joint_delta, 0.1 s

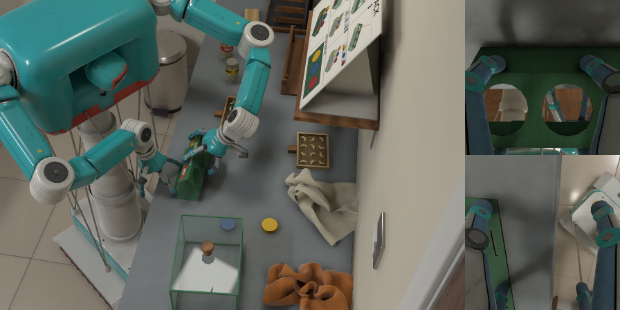R joints 69 21 -89 109 51 -74 -65, 333 10 -3, 20 16 -97, -97 14 -18, 126, tips 0 -74 123, 72 0 123, 0 72 123, -74 0 123. L joints 62 42 -70 88 -69 82 42, 381 123 64, -48 -35 -80, 87 -23 -43, 107, tips 0 60 123, 59 0 123, 0 -61 123, -60 0 123. Torso joints 500. Base. Camera 1282 -581 1419, -47 44 -76, 68 73 0

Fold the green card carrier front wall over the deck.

R498495498482519503485492t500507502i500500500m500500500r505500502 L513502495513484496519497t500500500i500500500m500502501r502500501 B500500500
